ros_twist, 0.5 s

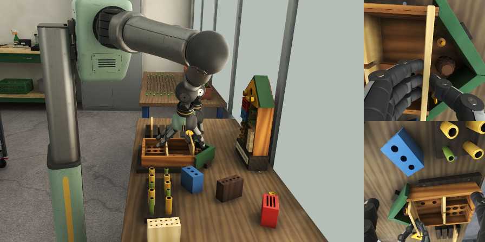R 313 -197 182, 10 30 -95, -94 33 1, 126, tips 0 -75 145, 23 95 135, 0 74 147, -23 95 135. L 429 0 110, -3 8 -100, 96 -28 -5, 3, tips 0 13 145, 23 -9 146, 0 -8 147, -23 -7 146. Base. Camera -92 -1209 659, 34 88 -33, 94 -35 4

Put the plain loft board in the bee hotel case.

right_twist: {linear: {x: 0.000, y: 0.000, z: 0.000}, angular: {x: 0.00, y: 0.00, z: 0.00}}
right_gripper: {position: 0.126}
right_thumb: {thumb_x: 0.000, thumb_y: 0.000, thumb_z: 0.000}
right_index: {index_x: 0.000, index_y: 0.000, index_z: 0.000}
right_middle: {middle_x: 0.000, middle_y: 0.000, middle_z: 0.000}
right_ring: {ring_x: 0.000, ring_y: 0.000, ring_z: 0.000}
left_twist: {linear: {x: 0.000, y: 0.001, z: -0.022}, angular: {x: 0.00, y: 0.00, z: 0.00}}
left_gripper: {position: 0.000}
left_thumb: {thumb_x: 0.000, thumb_y: 0.000, thumb_z: 0.000}
left_index: {index_x: 0.000, index_y: 0.000, index_z: 0.000}
left_middle: {middle_x: 0.000, middle_y: 0.000, middle_z: 0.000}
left_ring: {ring_x: 0.000, ring_y: 0.000, ring_z: 0.000}
cmd_vel: {linear: {x: 0.000, y: 0.000}, angular: {z: 0.000}}
